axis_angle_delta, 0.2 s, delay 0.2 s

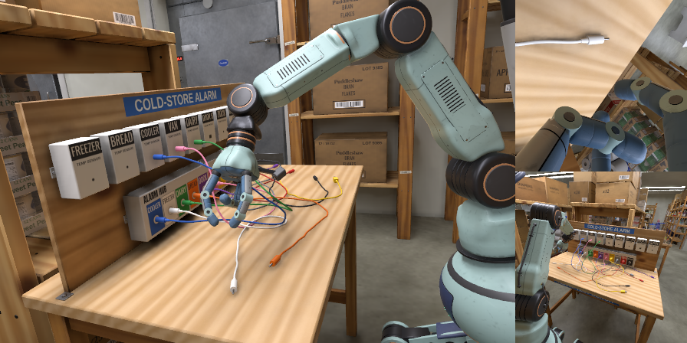R 460 314 115, 1 58 -82, 1 82 58, 33, tips 0 28 103, 20 11 146, -20 11 147. Base. Camera 166 853 371, 37 -89 -26, -93 -36 -8

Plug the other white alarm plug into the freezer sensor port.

position: -1.3 3.2 -3.3; rotation: -0.01 0.01 1.00 15.9; gripper: 3.4; thumb: 0.0 0.0 -0.1; index: 0.0 0.0 0.0; middle: 0.0 0.0 0.0
base: 0.0 0.0 0.0
